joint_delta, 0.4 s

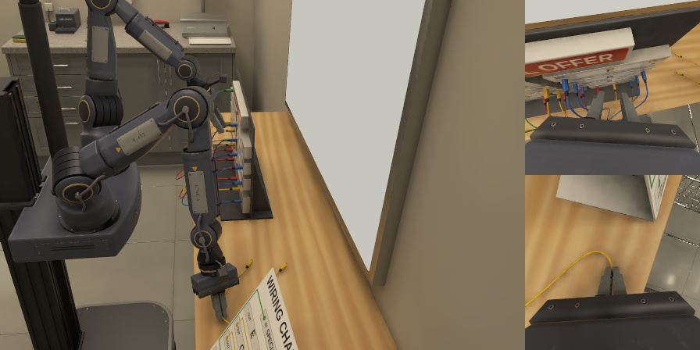R joints -9 59 -43 115 2 -3 54, 403 -388 18, 14 -33 -94, -93 -37 0, 3. L joints -50 11 -47 123 -12 22 -5, 445 183 281, 47 -13 -87, -27 -96 0, 30. Torso joints 582. Base. Camera 351 -1246 950, 14 85 -51, 99 -14 4

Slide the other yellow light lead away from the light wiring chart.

R500499500500500501500527 B500500500
